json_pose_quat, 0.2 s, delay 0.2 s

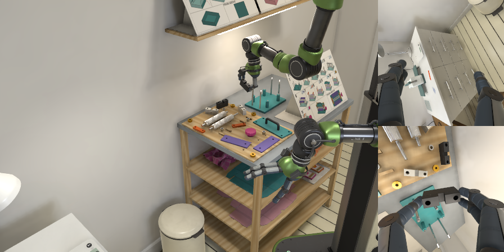R 268 -651 166, 16 -45 -88, 37 -80 47, 65, tips 0 -41 145, 12 42 147, -12 41 146. L 417 191 197, 76 -7 -65, -64 6 -76, 126, tips 0 75 145, 12 -74 147, -12 -74 147. Base. Camera 703 1064 996, -6 -85 -52, -99 10 -6
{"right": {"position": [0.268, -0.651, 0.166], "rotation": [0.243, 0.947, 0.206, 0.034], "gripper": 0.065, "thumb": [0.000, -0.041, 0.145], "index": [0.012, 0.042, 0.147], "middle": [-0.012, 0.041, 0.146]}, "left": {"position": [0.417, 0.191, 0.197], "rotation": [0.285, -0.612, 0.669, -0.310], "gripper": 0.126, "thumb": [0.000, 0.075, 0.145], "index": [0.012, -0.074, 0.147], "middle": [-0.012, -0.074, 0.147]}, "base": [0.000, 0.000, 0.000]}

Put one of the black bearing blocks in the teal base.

{"right": {"position": [0.266, -0.651, 0.166], "rotation": [0.241, 0.958, 0.149, 0.038], "gripper": 0.050, "thumb": [0.000, -0.027, 0.143], "index": [0.012, 0.031, 0.146], "middle": [-0.012, 0.031, 0.145]}, "left": {"rotation": [0.284, -0.613, 0.669, -0.310]}}
